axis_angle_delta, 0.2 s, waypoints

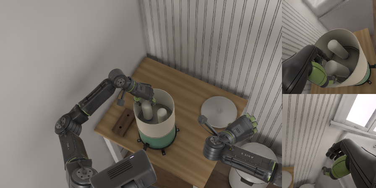R 460 -233 496, 53 -3 -85, 64 -64 42, 31, tips 15 24 125, 21 70 125, 4 70 125, -13 70 122, -27 72 109. L 514 186 312, 1 2 -100, -29 96 2, 28, tips 15 -17 124, 15 -76 126, 6 -45 63, -11 -43 56, -22 -42 51. Base. Camera -187 -221 1771, 44 26 -86, 36 -93 -10

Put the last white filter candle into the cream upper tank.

right position: 0.0 0.0 0.0; gripper: 3.1; thumb: 0.0 -0.1 0.0; index: 0.0 0.0 0.0; middle: 0.1 -0.1 -0.1; ring: 0.0 0.0 0.0; little: 0.0 0.0 0.0
left position: 0.0 0.0 0.4; rotation: -0.19 0.43 -0.89 0.1; gripper: 3.5; thumb: 0.0 0.5 0.0; index: 0.0 -0.5 0.0; middle: 0.0 0.2 0.7; ring: 0.1 0.2 0.5; little: 0.0 0.2 0.5
base: 0.0 0.0 0.0
